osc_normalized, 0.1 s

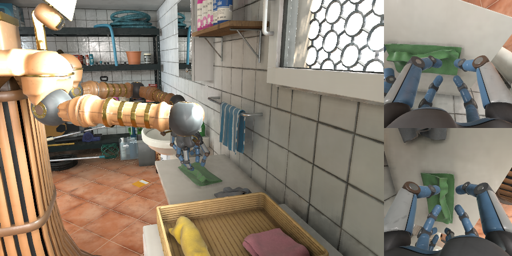R 642 -45 106, 21 2 -98, -77 62 -15, 60, tips 0 -40 178, 40 0 179, 0 40 179, -40 0 179. L 650 132 104, 15 3 -99, -81 58 -11, 48, tips 0 34 179, 34 0 179, 0 -33 179, -34 0 179. Base. Camera 253 -1242 611, 29 92 -25, 95 -30 -1

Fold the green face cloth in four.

[-0.088, 0.002, -0.003, 0.003, -0.053, -0.013, 0.37, 0.000, 0.000, 0.000, 0.000, 0.000, 0.000, 0.000, 0.000, 0.000, 0.000, 0.000, 0.000, 0.023, -0.031, -0.004, -0.009, 0.037, -0.006, 0.52, 0.000, 0.000, 0.000, 0.000, 0.000, 0.000, 0.000, 0.000, 0.000, 0.000, 0.000, 0.000, 0.000, 0.000, 0.000]
